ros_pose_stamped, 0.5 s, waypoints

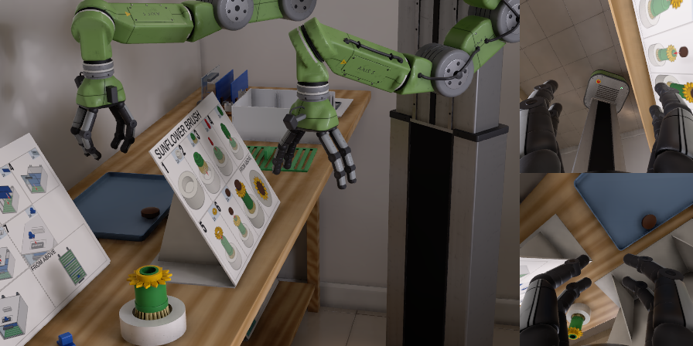R 688 -190 214, 1 0 -100, -100 -7 -1, 46, tips 18 -31 147, 18 31 146, -18 31 146, -18 -31 146. L 412 131 182, 0 0 -100, 29 -96 0, 126, tips 18 74 147, 18 -74 147, -18 -74 147, -18 74 147. Base. Camera 1422 1333 757, -56 -76 -34, -80 60 -3
right_pose: {position: {x: 0.6882, y: -0.1897, z: 0.2138}, orientation: {x: -0.732, y: 0.681, z: 0.000, w: 0.003}}
right_gripper: {position: 0.0456}
right_thumb: {thumb_x: 0.0182, thumb_y: -0.0306, thumb_z: 0.1469}
right_index: {index_x: 0.0184, index_y: 0.0310, index_z: 0.1462}
right_middle: {middle_x: -0.0184, middle_y: 0.0309, middle_z: 0.1464}
right_ring: {ring_x: -0.0184, ring_y: -0.0306, ring_z: 0.1462}
left_pose: {position: {x: 0.4120, y: 0.1312, z: 0.1817}, orientation: {x: 0.989, y: 0.146, z: 0.001, w: 0.000}}
left_gripper: {position: 0.1261}
left_thumb: {thumb_x: 0.0184, thumb_y: 0.0740, thumb_z: 0.1466}
left_index: {index_x: 0.0184, index_y: -0.0741, index_z: 0.1465}
left_middle: {middle_x: -0.0184, middle_y: -0.0741, middle_z: 0.1465}
left_ring: {ring_x: -0.0184, ring_y: 0.0741, ring_z: 0.1465}
base: {forward: 0.0000, left: 0.0000, turn_left: 0.000}

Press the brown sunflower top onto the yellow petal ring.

right_pose: {position: {x: 0.6886, y: -0.1889, z: 0.2138}, orientation: {x: -0.732, y: 0.681, z: -0.001, w: 0.002}}
right_gripper: {position: 0.0458}
right_index: {index_x: 0.0184, index_y: 0.0308, index_z: 0.1462}
right_middle: {middle_x: -0.0184, middle_y: 0.0306, middle_z: 0.1463}
right_ring: {ring_x: -0.0184, ring_y: -0.0309, ring_z: 0.1462}
left_pose: {position: {x: 0.4124, y: 0.1320, z: 0.1815}, orientation: {x: 0.989, y: 0.146, z: 0.001, w: 0.002}}
base: {forward: -0.0633, left: -0.0809, turn_left: 0.000}
